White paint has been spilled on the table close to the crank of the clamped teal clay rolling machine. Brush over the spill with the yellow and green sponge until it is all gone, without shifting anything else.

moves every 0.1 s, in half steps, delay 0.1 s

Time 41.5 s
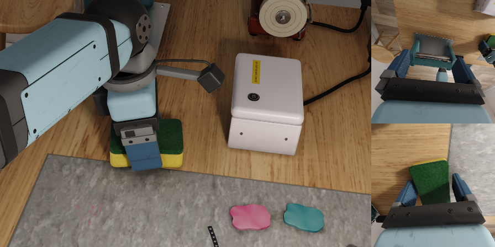C541 R492631390521598501506500400080e436573301 L504578465500600500488500401094e430545532

hold
R500494500
R500484500
R500466497
R500446497
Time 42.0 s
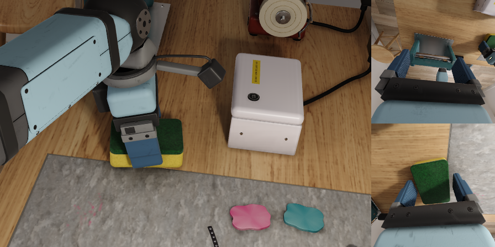C541 R492626389521598501506500400080e437572300 L504578465500600500488500401094e430545532

R495430493500500500514
R488422481e507472469
R483420468e502474456
R478422459
R477426457
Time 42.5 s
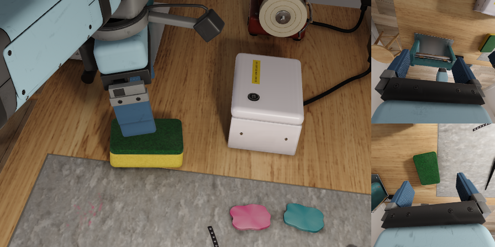C541 R489607383521598501506500400094e438563291 L504578465500600500488500401094e430545532

R477434460
R483446468
R486466479
R494484489
R498494496
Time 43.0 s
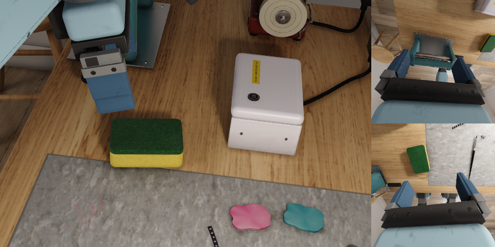C541 R484594375521598501506500400094e438558282 L504578465500600500488500401094e430545532

hold
R500500500
hold
hold
hold
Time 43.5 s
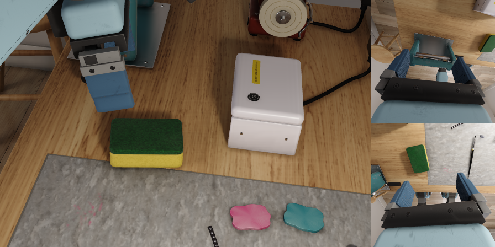C541 R484594375521598501506500400094e438558282 L504578465500600500488500401094e430545532

hold
hold
hold
hold
hold
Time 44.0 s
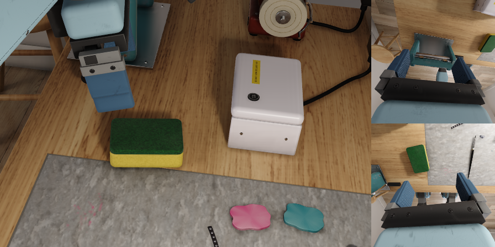C541 R484594375521598501506500400094e438558282 L504578465500600500488500401094e430545532

hold
hold
hold
hold
hold
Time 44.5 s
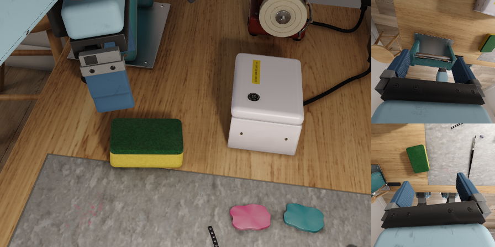C541 R484594375521598501506500400094e438558282 L504578465500600500488500401094e430545532

done
